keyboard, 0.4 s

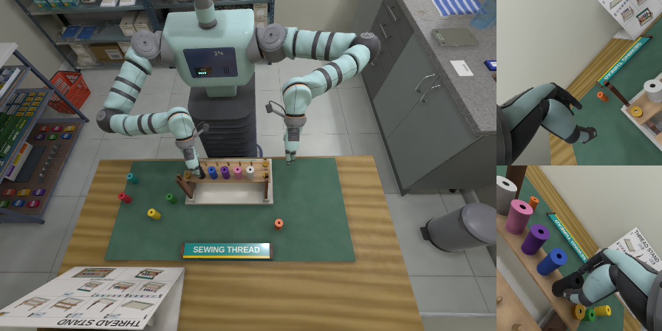R -226 743 386, 0 100 0, 17 0 -99, 16, tips 14 19 104, 13 58 105, 6 37 53. L 98 646 383, -1 100 0, 1 0 100, 25, tips 13 -13 104, 12 -66 105, 5 -36 62. Base. Camera 913, -5 88 48, 100 5 0

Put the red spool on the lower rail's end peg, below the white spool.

R> z9 thumb -1 -6 0 index 0 7 0 middle 0 -2 6
